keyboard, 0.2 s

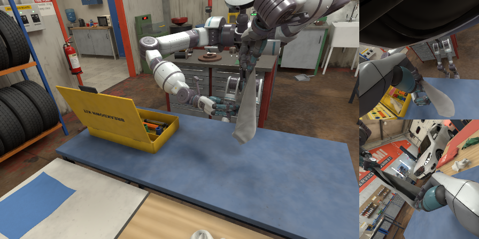R 215 450 837, 99 11 -11, -11 1 -99, 0, tips 21 51 154, 30 67 155, 6 62 155. L 249 248 789, -3 99 13, 16 14 -98, 0, tips 17 -51 154, 31 -61 155, 6 -64 154. Base. Camera 668, -4 51 86, 100 7 0

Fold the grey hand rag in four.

R> a9 r3 e4 j2 L> d1 f2 s4 q7
